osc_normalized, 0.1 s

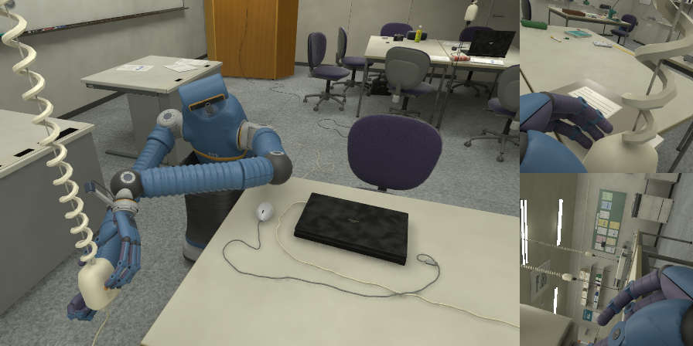R 1129 143 798, 23 79 57, 97 -20 -12, 30, tips 16 9 144, 15 74 142, 6 35 78, -9 32 70. L 1129 179 914, 78 -23 -58, -28 -96 0, 98, tips 15 15 141, 23 -98 142, 6 -98 142, -11 -99 138. Camera 1554 718 1525, -82 -27 -51, -32 95 1

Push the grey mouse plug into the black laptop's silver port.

[-0.078, -0.092, -0.006, -0.019, 0.011, 0.013, 0.69, 0.000, 0.026, 0.000, 0.000, -0.020, 0.000, 0.000, 0.000, 0.000, 0.000, 0.000, 0.000, 0.000, 0.000, 0.000, 0.000, 0.000, 0.000, -0.69, 0.000, 0.000, 0.000, 0.000, 0.000, 0.000, 0.000, 0.000, 0.000, 0.000, 0.000, 0.000]
